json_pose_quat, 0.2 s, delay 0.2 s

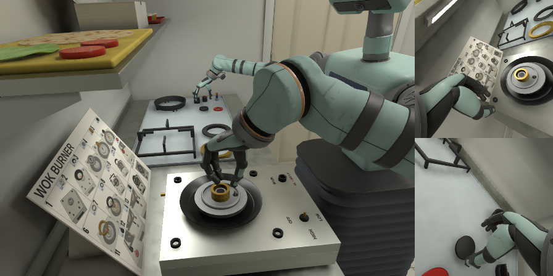R 478 -661 77, 0 1 -100, 100 10 0, 66, tips 12 0 105, 21 79 106, 5 78 105. L 502 312 257, -1 1 -100, -82 58 1, 17, tips 12 -24 104, 19 -54 106, 6 -54 105. Base. Camera 556 680 537, -6 -88 -47, -100 9 -4
{"right": {"position": [0.478, -0.661, 0.077], "rotation": [0.001, -0.672, -0.740, -0.004], "gripper": 0.066, "thumb": [0.012, 0.000, 0.105], "index": [0.021, 0.079, 0.106], "middle": [0.005, 0.078, 0.105]}, "left": {"position": [0.502, 0.312, 0.257], "rotation": [0.004, 0.460, -0.888, -0.005], "gripper": 0.017, "thumb": [0.012, -0.024, 0.104], "index": [0.019, -0.054, 0.106], "middle": [0.006, -0.054, 0.105]}, "base": [0.000, 0.000, 0.000]}

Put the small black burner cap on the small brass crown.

{"right": {"position": [0.478, -0.662, 0.042], "rotation": [-0.003, -0.675, -0.737, 0.000], "index": [0.020, 0.079, 0.106]}, "left": {"thumb": [0.012, -0.025, 0.104]}}
